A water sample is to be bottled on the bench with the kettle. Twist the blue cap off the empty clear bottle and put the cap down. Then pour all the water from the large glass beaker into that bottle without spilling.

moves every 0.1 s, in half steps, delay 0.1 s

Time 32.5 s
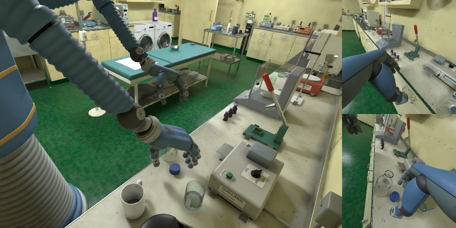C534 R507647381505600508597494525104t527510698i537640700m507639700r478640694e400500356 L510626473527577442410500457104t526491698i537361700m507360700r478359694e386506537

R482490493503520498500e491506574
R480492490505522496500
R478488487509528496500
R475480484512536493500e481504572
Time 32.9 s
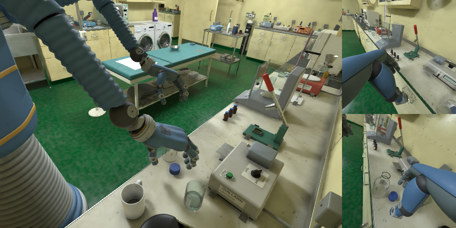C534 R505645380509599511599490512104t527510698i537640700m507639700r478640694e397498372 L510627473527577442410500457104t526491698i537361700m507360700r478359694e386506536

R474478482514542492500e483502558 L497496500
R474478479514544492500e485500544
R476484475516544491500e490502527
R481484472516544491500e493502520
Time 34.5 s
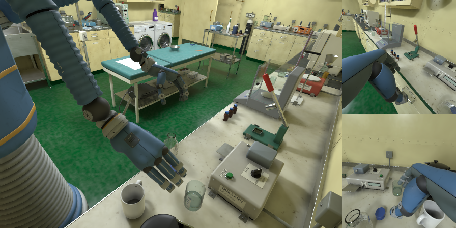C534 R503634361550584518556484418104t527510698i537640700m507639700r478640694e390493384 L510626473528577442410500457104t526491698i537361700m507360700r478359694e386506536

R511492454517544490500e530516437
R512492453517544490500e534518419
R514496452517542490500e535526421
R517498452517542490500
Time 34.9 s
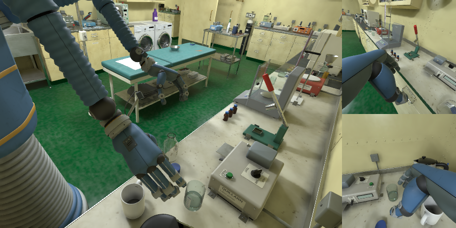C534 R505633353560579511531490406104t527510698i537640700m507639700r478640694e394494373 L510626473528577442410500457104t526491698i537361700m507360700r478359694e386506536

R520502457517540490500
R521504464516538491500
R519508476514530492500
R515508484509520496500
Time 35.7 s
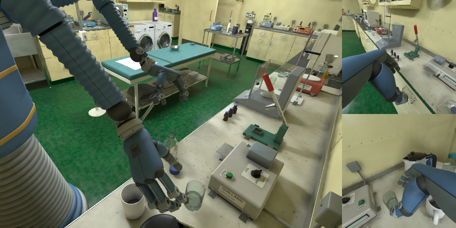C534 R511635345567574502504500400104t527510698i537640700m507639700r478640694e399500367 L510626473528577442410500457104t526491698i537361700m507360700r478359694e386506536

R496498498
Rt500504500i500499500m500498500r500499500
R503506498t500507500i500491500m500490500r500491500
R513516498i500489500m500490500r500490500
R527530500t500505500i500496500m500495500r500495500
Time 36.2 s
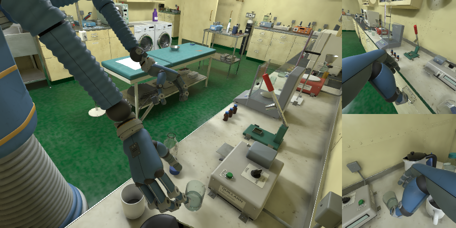C534 R511635345567574503504500400094t527514698i537634700m507634700r478635694e399501367 L510626473528577442410500457104t526491698i537361700m507360700r478359694e386506537

R538544501t499504500i500497500m500497500r500497500
R547552502t499504500i500498500
R548556501502498499500t500503500
R544550499t500501500i500499500
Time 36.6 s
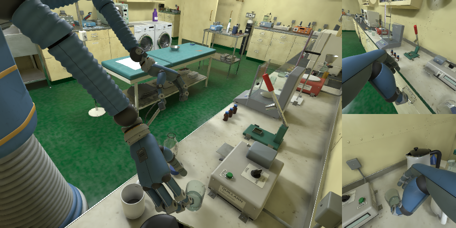C534 R518643346566575502504500400084t526519698i537629700m507629700r478630694e403513366 L510626473528577442410500457104t526491698i537361700m507360700r478359694e386506536

R540544500t500501500
R530534500
R523526500
R513516500
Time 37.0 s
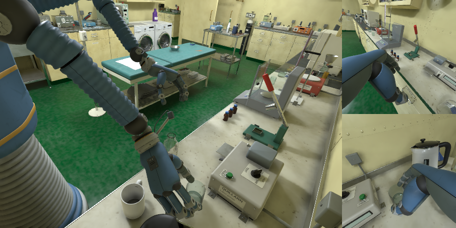C534 R525651346566575503504500400083t526520698i537629700m507629700r478630694e405523364 L510626473528577442410500457104t526491698i537361700m507360700r478359694e386506537

hold
hold
hold
hold
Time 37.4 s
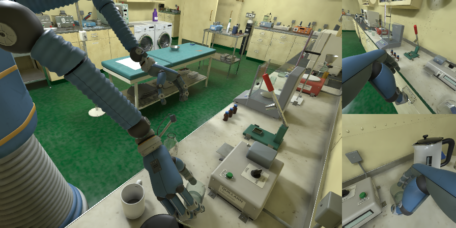C534 R527653346567574503505500400083t526520698i537629700m507629700r478630694e406525364 L510626473528577442410500457104t526491698i537361700m507360700r478359694e386506537

hold
R498498497
hold
hold
R498496497
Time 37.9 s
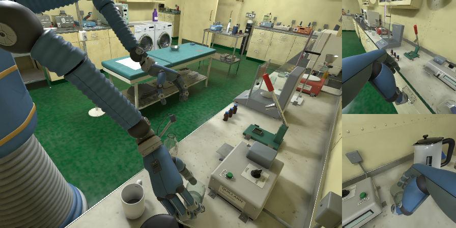C534 R527653346567574503505500400083t526520698i537629700m507629700r478630694e406525364 L510626473528577442410500457104t526491698i537361700m507360700r478359694e386506537

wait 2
Rt500506500i500494500m500494500r500494500
Rt500512500i500488500m500488500r500488500
Rt500512500i500488500m500488500r500488500
Rt500510500i500487500m500488500r500487499
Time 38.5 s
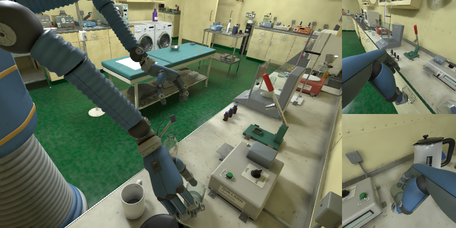C534 R527653346567574503505500400063t526530698i537618700m507619700r478620694e406525364 L510626473528577442410500457104t526491698i537361700m507360700r478359694e386506537

Rt500503500i500494500m500499500r500494499
Rt500499500i500499500m500499500r500494500
Rt501510498i500495498m500497498
Rt501521496i500489497m500493498
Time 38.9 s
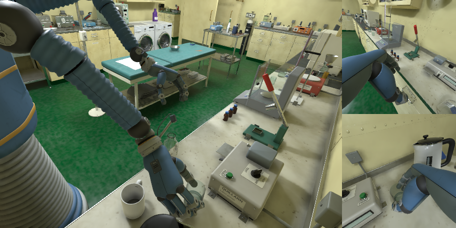C534 R527653346567574503505500400059t527531698i537614700m507617700r478611694e406525364 L510626473528577442410500457104t526491698i537361700m507360700r478359694e386506537

R496494498t502527495i499486497m500491498
R496480498t501525495
R492466503t501526495i499484497m501489498r500498500
R486448518497496500500m501489497
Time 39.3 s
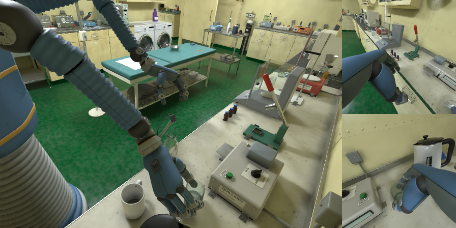C534 R527651346567574503505500400056t526533698i537614700m506617700r478610694e405523364 L510626473528577442410500457104t526491698i537361700m507360700r478359694e386506537

R475442536492492503500e491468524
R466446555483482508500e484466545
R461454567476472511500e482470553
R460464570470466513500e486478541
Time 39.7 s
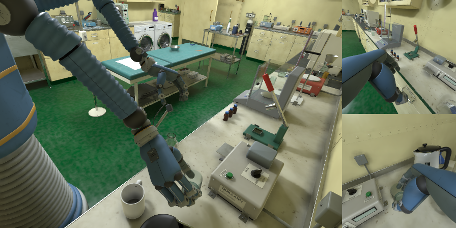C534 R523643353564576504513494401056t526533698i537613700m507616700r478609694e402514370 L510626473528577442410500457104t526491698i537361700m507360700r478359694e386506537

R461466567468464511500e490480523
R463466563468464511500e494480505
R463466560470464513500e495478494
R465464559470462513500e497480490
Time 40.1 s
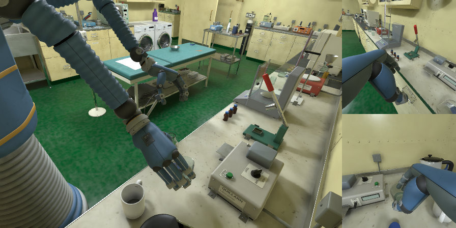C534 R516638365558581501534477409056t526533698i537613700m507616700r478609694e399507374 L510627473527577442410500457104t526491698i537361700m507360700r478359694e386506536

R466462561470462513500e496478485
R465464564470462513500e498482484
R465464564470464513500e498482484
R467466562474466512500e495482496
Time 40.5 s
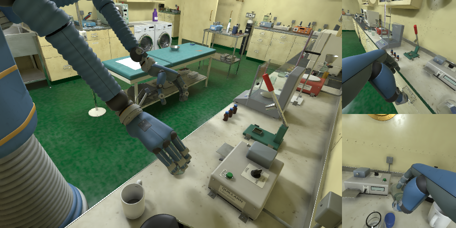C534 R510632375552585498554465424056t526533698i537613700m507616700r478609694e397500373 L510626473528577442410500457104t526491698i537361700m507360700r478359694e386506536

R470470557476470511500e494486505
R474476549483476508500e498492497
R478482537488484507500e506504485
R486490521e510512480
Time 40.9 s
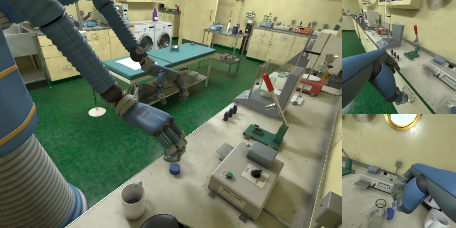C534 R506629384548587494567459438056t526533698i537613700m507616700r478609694e395496373 L510626473528577442410500457104t526491698i537361700m507360700r478359694e386506536

hold
hold
hold
hold
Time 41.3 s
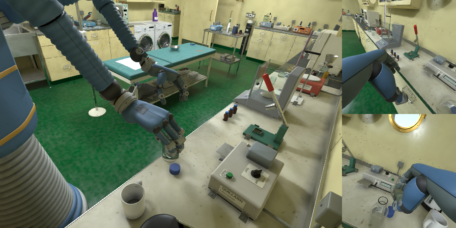C534 R505629385547588494568459439056t526533698i537613700m507616700r478609694e396496371 L510626473528577442410500457104t526491698i537361700m507360700r478359694e386506536

hold
hold
hold
R496494495
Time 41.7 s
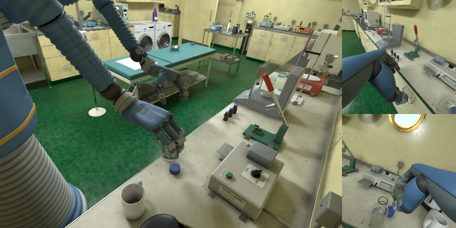C534 R505628386547588495568460439056t526533698i537613700m507616700r478609694e396496371 L510626473528577442410500457104t526491698i537361700m507360700r478359694e386506536

hold
hold
R498496497
hold
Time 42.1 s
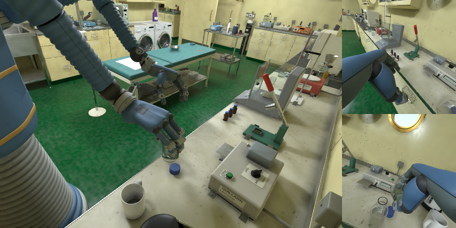C534 R505628385547588495568460439056t526533698i537613700m507616700r478609694e396495371 L510626473528577442410500457104t526491698i537361700m507360700r478359694e386506536

hold
R498496501492500499500
R498496507483500498500
R499496516472500499500e509548538
